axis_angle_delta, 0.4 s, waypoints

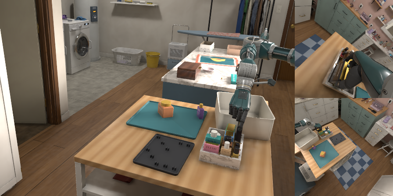R 381 -391 114, 0 0 -100, 97 24 0, 47, tips 15 4 124, 15 87 125, 7 45 63, -10 43 56, -22 42 51. Base. Camera 1447 -127 618, -77 -53 -37, -58 81 4

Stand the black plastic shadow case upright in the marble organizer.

position: -0.1 0.1 -1.0; gripper: 3.2; thumb: 0.1 2.9 -0.3; index: 0.2 -2.8 -0.4; middle: 0.0 0.0 0.0; ring: 0.0 -0.1 0.0; little: 0.1 0.0 0.0
base: 0.0 0.0 0.0
